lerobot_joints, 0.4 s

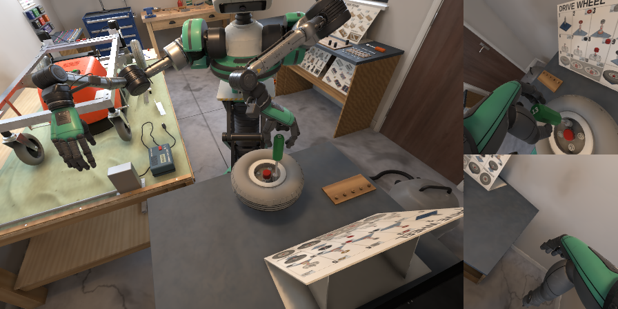R joints 64 51 -22 66 71 -88 -29, 583 -436 282, 0 0 -100, 89 46 0, 95, tips 15 -8 124, 21 102 126, 4 102 125, -12 103 122, -27 100 104. L joints 124 10 -126 78 108 -102 147, 511 120 257, 1 -1 -100, 8 -100 1, 39, tips 15 -20 124, 24 -74 126, 7 -74 125, -10 -40 66, -22 -39 59. Torso joints 318. Base. Camera 1016 50 690, -72 -11 -69, -8 99 -7
{"right_j1.pos": 64.0, "right_j2.pos": 51.0, "right_j3.pos": -21.5, "right_j4.pos": 66.3, "right_j5.pos": 70.6, "right_j6.pos": -87.6, "right_j7.pos": -29.2, "right_grip.pos": 99, "right_thumb_x.pos": 15.1, "right_thumb_y.pos": -8.4, "right_thumb_z.pos": 123.9, "right_index_x.pos": 20.8, "right_index_y.pos": 101.8, "right_index_z.pos": 125.5, "right_middle_x.pos": 4.1, "right_middle_y.pos": 101.8, "right_middle_z.pos": 125.2, "right_ring_x.pos": -12.3, "right_ring_y.pos": 102.7, "right_ring_z.pos": 121.6, "right_little_x.pos": -27.5, "right_little_y.pos": 100.5, "right_little_z.pos": 104.4, "left_j1.pos": 124.2, "left_j2.pos": 10.4, "left_j3.pos": -125.7, "left_j4.pos": 77.6, "left_j5.pos": 107.6, "left_j6.pos": -102.4, "left_j7.pos": 147.1, "left_grip.pos": 41, "left_thumb_x.pos": 15.3, "left_thumb_y.pos": -19.8, "left_thumb_z.pos": 124.3, "left_index_x.pos": 23.9, "left_index_y.pos": -74.1, "left_index_z.pos": 125.8, "left_middle_x.pos": 6.6, "left_middle_y.pos": -73.9, "left_middle_z.pos": 125.4, "left_ring_x.pos": -9.8, "left_ring_y.pos": -39.9, "left_ring_z.pos": 65.6, "left_little_x.pos": -21.6, "left_little_y.pos": -38.6, "left_little_z.pos": 59.4, "t1.pos": 318.5, "forward.pos": 0.0, "left.pos": 0.0, "turn_left.pos": 0.0}

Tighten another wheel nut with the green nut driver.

{"right_j1.pos": 64.0, "right_j2.pos": 51.0, "right_j3.pos": -21.6, "right_j4.pos": 66.2, "right_j5.pos": 70.5, "right_j6.pos": -87.6, "right_j7.pos": -29.2, "right_grip.pos": 99, "right_thumb_x.pos": 14.8, "right_thumb_y.pos": -9.4, "right_thumb_z.pos": 124.2, "right_index_x.pos": 20.9, "right_index_y.pos": 102.4, "right_index_z.pos": 124.9, "right_middle_x.pos": 4.1, "right_middle_y.pos": 101.6, "right_middle_z.pos": 125.2, "right_ring_x.pos": -12.4, "right_ring_y.pos": 102.7, "right_ring_z.pos": 121.6, "right_little_x.pos": -27.8, "right_little_y.pos": 101.9, "right_little_z.pos": 103.6, "left_j1.pos": 124.2, "left_j2.pos": 10.4, "left_j3.pos": -125.7, "left_j4.pos": 77.6, "left_j5.pos": 107.6, "left_j6.pos": -102.3, "left_j7.pos": 147.0, "left_grip.pos": 32, "left_thumb_x.pos": 15.3, "left_thumb_y.pos": -24.8, "left_thumb_z.pos": 124.3, "left_index_x.pos": 23.9, "left_index_y.pos": -68.1, "left_index_z.pos": 125.8, "left_middle_x.pos": 6.6, "left_middle_y.pos": -68.9, "left_middle_z.pos": 125.4, "left_ring_x.pos": -9.9, "left_ring_y.pos": -39.8, "left_ring_z.pos": 65.6, "left_little_x.pos": -21.4, "left_little_y.pos": -38.4, "left_little_z.pos": 59.4, "t1.pos": 318.5, "forward.pos": 0.1, "left.pos": 0.0, "turn_left.pos": 0.0}
